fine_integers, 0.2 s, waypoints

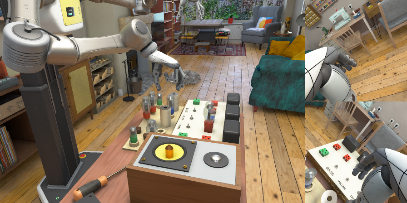R 576 -293 187, 0 0 -100, 100 7 0, 55, tips 13 15 134, 26 86 135, 7 87 135, -10 43 71. L 678 166 397, 0 0 -100, -100 0 0, 104, tips 9 10 133, 25 -112 135, 7 -113 135, -11 -113 131. Camera 607 -1113 488, -10 91 -40, 99 9 -5
57621,-29320,18711,21381,22978,21,5513,1276,1525,13427,2565,8628,13543,661,8689,13520,-1041,4331,7131,67778,16601,39669,22204,-22210,-55,10370,877,991,13309,2490,-11246,13485,650,-11255,13531,-1138,-11329,13127

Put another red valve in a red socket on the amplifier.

53134,-26267,18025,22831,21521,-117,5485,1315,1476,13430,2563,8701,13538,659,8708,13515,-1040,4333,7058,67768,16602,39645,22214,-22214,-28,10370,877,991,13309,2491,-11246,13485,650,-11255,13531,-1139,-11329,13127
